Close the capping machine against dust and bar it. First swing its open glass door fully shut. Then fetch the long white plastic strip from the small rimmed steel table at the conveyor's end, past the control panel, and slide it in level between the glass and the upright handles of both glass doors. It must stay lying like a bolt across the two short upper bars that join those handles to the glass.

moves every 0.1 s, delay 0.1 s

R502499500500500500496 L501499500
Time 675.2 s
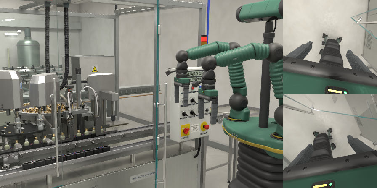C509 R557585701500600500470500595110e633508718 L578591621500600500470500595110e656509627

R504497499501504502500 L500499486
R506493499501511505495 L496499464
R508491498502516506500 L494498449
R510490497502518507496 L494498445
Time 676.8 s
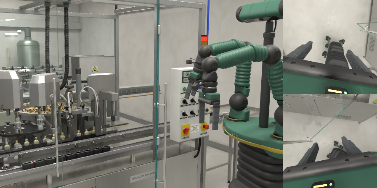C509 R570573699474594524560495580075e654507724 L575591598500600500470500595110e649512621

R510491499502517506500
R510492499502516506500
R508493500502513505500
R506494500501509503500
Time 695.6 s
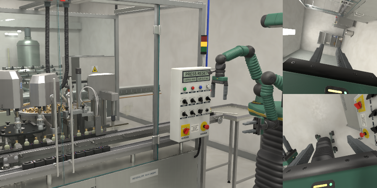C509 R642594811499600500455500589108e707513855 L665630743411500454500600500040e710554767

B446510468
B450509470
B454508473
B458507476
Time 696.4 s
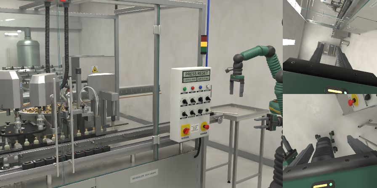C509 R679594841499600500469500595108e749513874 L691630770405500469500600500040e739554787

B483503490
B488502493
B493501496
B496498495
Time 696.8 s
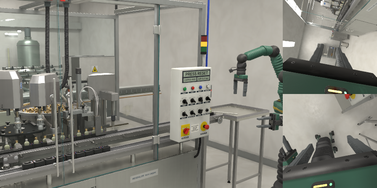C509 R685594844499600500471500596108e756513877 L695630773404500471500600500040e744554789

B489490483
B477480466
B467472453
B465470449
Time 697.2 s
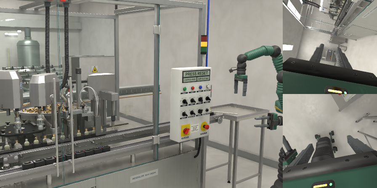C509 R691594863499600501480499598108e767513892 L695631791402501480501600501040e747553806

B470474455
B480484470
B492493486
B501492488
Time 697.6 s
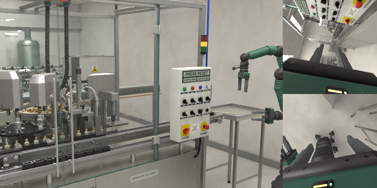C509 R705594894498600498490501599108e779513907 L701629822401499489500600498040e751554823

B505480476
B506465461
B506452449
B506443440
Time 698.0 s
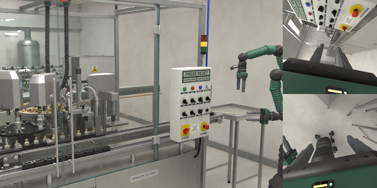C509 R703593909499600503500497600108e782513925 L692631839400500501500600502040e744554845

B507439435
B507440435
B506446439
B505455447
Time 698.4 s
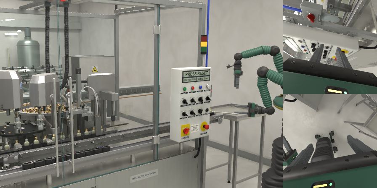C509 R714595969499600499520501598108e793513959 L689630901402500520500600499040e740553889

B504466458
B503478472
B502490487
B505494491
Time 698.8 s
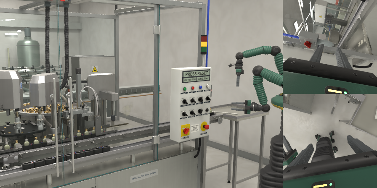C509 R723594987499600500529500596108e799513972 L692629922404500529500600499040e740554906

B513488482
B524478469
B533470457
B539463448
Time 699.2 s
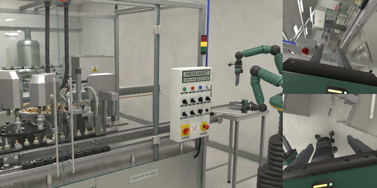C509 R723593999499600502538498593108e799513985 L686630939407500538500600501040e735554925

B543459443
B544458441
B543461442
B539466447
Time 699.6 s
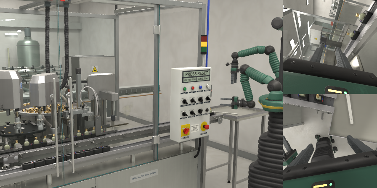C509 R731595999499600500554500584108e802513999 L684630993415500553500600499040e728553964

B532472455
B524479466
B515487480
hold
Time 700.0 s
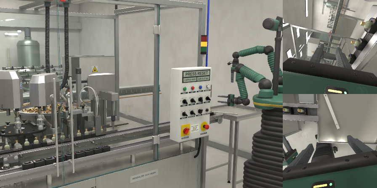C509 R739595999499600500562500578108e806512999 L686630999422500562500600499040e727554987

hold
hold
hold
hold
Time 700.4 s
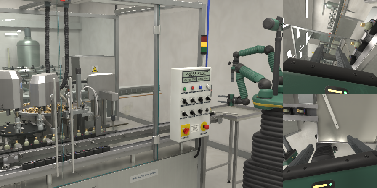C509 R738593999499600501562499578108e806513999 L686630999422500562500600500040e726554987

hold
hold
hold
hold
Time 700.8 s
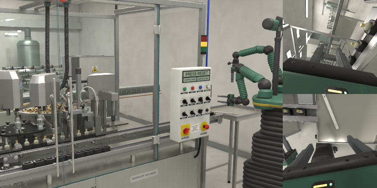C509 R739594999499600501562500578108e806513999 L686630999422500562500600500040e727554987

hold
R494518505500498500492
R488539515500497500482
R485548519500496500500
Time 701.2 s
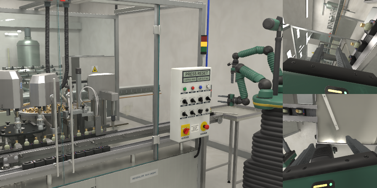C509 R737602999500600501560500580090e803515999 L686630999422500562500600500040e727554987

R485547520500496500491
R486547519500496500500
R487546518501495501490
R487546518501495501500
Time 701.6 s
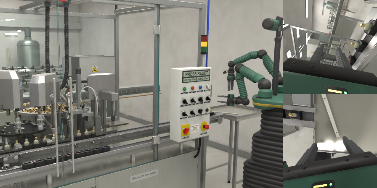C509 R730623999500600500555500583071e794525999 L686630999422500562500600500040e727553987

R486546517501496501490
R485547518501496500500
R485547518501496500491
R486544517501496501500
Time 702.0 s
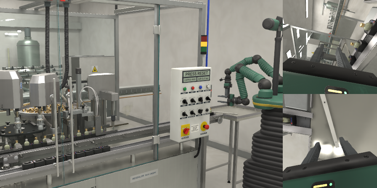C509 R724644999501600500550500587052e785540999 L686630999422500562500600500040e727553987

R488540516501496501500
R491530511501497501500e490531514
R495518507501498501500e494521509
R498507503
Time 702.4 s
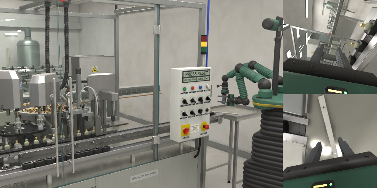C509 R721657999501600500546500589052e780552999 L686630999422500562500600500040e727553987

R499501500501500501497
hold
R500498498500500500500
hold
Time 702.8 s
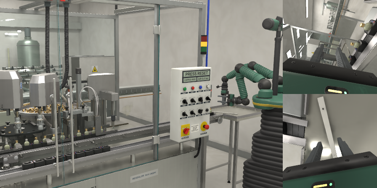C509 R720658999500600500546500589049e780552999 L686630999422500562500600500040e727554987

hold
hold
hold
R501518498
R500538498
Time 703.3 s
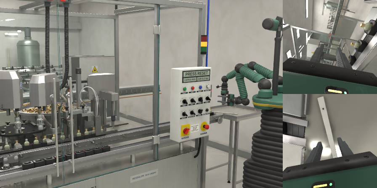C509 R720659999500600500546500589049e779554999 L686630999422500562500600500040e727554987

R500543499
R500537500
R500528499
R500519499
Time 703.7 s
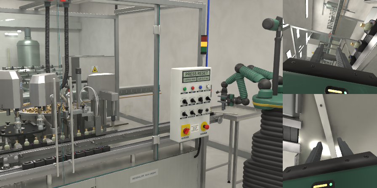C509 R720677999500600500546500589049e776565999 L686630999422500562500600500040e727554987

R501510498
R501505498
hold
R500500499
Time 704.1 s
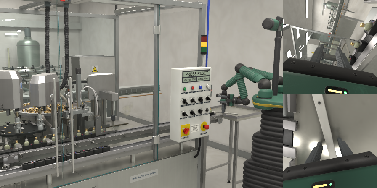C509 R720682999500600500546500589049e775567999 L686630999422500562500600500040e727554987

hold
R500498498500500500460
R501498498500500500460
R501498498500500500460
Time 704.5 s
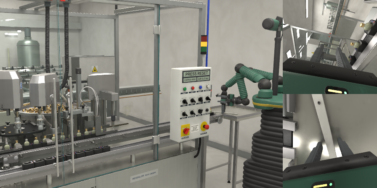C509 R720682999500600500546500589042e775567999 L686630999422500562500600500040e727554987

R501498499500500500465
R500498499
hold
R500485498
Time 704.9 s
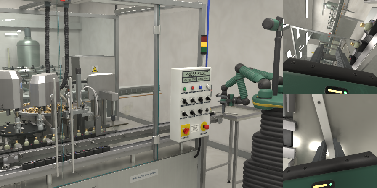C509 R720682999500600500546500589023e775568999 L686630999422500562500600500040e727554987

R501463498
R500448498500499500500
R500445496500498500500
R497454492500495500500
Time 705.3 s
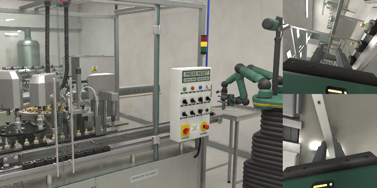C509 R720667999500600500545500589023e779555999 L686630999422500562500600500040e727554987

R493467487500491500500
R489480482500487499500e498495496
R486489479500483499500
R484494477500481500500
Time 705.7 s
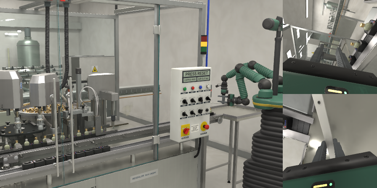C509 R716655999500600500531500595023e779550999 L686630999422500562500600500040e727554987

R484495475500481500500
R485494475500481500500
R485494475500481500500
R485495476500481501500
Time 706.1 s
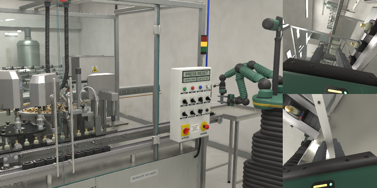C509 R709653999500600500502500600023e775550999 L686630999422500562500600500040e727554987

R485495476500481501500
R485495476500481500500
R485494475500481500500
R485494476500481500500
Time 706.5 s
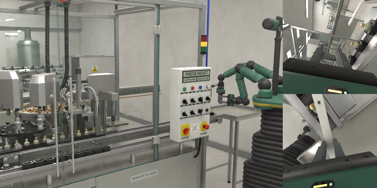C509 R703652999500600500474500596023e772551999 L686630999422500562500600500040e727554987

R485495476500481500500
R486495476500481500500
R485494476500482501500
R485495476500482500500
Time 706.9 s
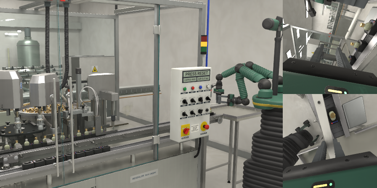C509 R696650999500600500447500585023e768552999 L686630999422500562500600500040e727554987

R485495476500481500500
R487491477500482501500
R491483480500485501500
R497473483500490500500
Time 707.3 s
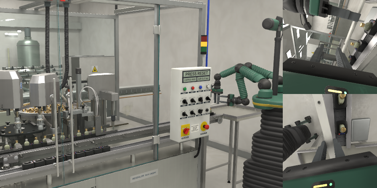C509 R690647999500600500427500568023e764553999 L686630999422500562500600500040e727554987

R502462487500494500500
R505462491e507486497
R506470495e506490499
R505482498e502496500
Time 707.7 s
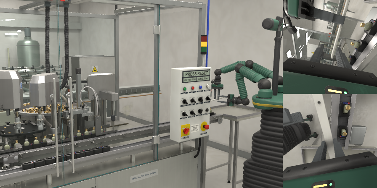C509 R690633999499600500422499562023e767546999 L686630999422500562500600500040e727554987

hold
hold
R501499499
hold
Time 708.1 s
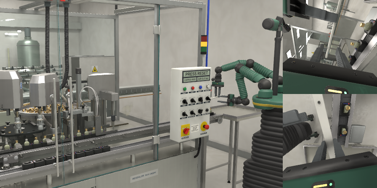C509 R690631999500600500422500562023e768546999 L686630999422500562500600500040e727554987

hold
hold
hold
R502498500
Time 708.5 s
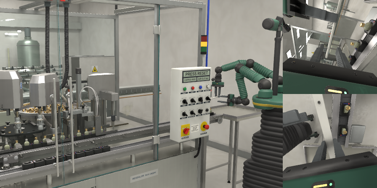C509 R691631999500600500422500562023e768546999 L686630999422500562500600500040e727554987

hold
hold
hold
L489499509
L477499519
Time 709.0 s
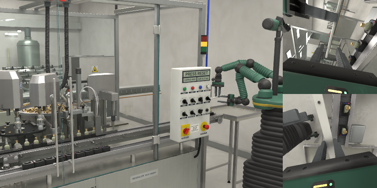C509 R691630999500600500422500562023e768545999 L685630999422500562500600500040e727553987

L476498519
L482499514
L489499509
L495498505
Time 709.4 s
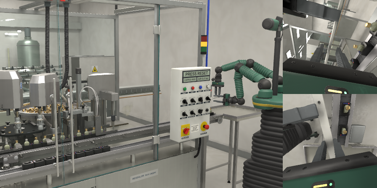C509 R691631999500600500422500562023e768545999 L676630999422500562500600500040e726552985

L498498502
hold
hold
L501499499500500500460
